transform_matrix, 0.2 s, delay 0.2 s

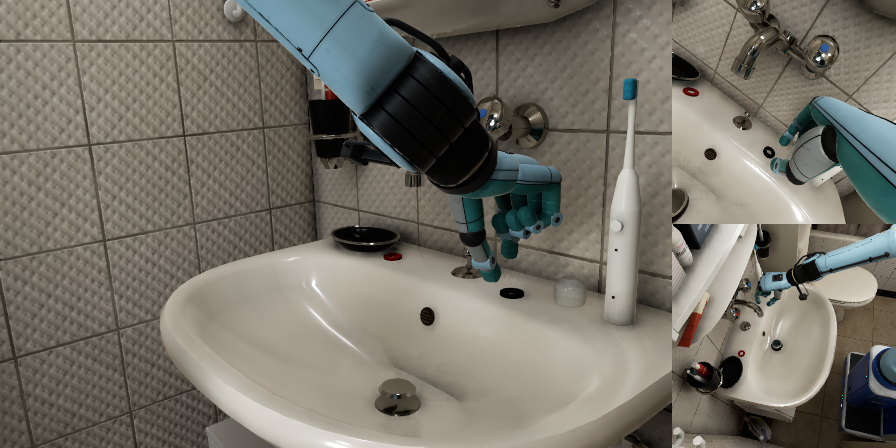R 887 -90 58, 33 10 -94, 93 16 34, 12, tips 18 34 148, 18 77 149, 7 52 88, -12 48 78, -25 47 71. Camera 379 -487 253, 57 79 -23, 80 -59 -6
matrix: -0.188 0.926 0.328 0.887 0.981 0.165 0.099 -0.090 0.037 0.340 -0.940 0.058; gripper: 0.012; thumb: 0.018 0.034 0.148; index: 0.018 0.077 0.149; middle: 0.007 0.052 0.088; ring: -0.012 0.048 0.078; little: -0.025 0.047 0.071

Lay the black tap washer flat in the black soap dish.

matrix: -0.226 0.954 0.197 0.897 0.974 0.225 0.027 -0.087 -0.018 0.198 -0.980 0.056; gripper: 0.013; thumb: 0.018 0.033 0.148; index: 0.018 0.078 0.149; little: -0.025 0.047 0.070
